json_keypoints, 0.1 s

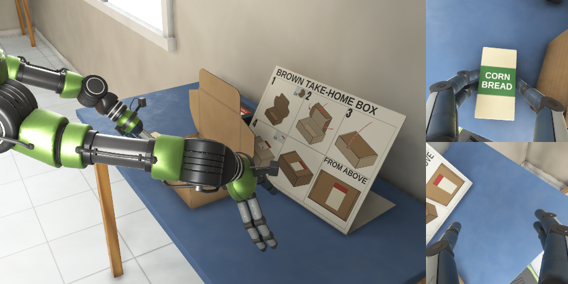R 597 -318 950, 53 -10 -84, -45 -87 -18, 126, tips 0 -73 145, 12 72 146, -12 72 146. L 430 227 854, 45 28 -85, 52 -86 -1, 52, tips 0 35 145, 12 -35 146, -12 -35 147. Base. Camera 282 -988 1528, 25 84 -49, 96 -29 -1
{"right": {"points": [533.7, -305.8, 1051.5, 629.7, -253.8, 963.2, 563.9, -381.6, 937.1], "thumb": [0.0, -73.1, 145.5], "index": [11.5, 71.9, 146.3], "middle": [-11.5, 71.9, 146.3]}, "left": {"points": [375.8, 193.4, 956.0, 449.0, 196.1, 854.3, 411.5, 258.1, 854.7], "thumb": [0.0, 34.7, 145.0], "index": [11.5, -34.9, 146.4], "middle": [-11.5, -34.9, 146.7]}, "base": [0.0, 0.0, 0.000]}

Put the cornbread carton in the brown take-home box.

{"right": {"points": [533.8, -305.8, 1051.5, 629.8, -253.8, 963.1, 564.0, -381.6, 937.1], "thumb": [0.0, -73.6, 145.2], "index": [11.5, 72.0, 146.3], "middle": [-11.5, 72.0, 146.3]}, "left": {"points": [375.7, 193.5, 966.4, 445.0, 202.6, 864.8, 415.3, 251.8, 865.1], "thumb": [0.0, 21.4, 142.1], "index": [11.5, -24.1, 144.5], "middle": [-11.5, -24.1, 144.9]}, "base": [-0.1, 0.0, 0.000]}
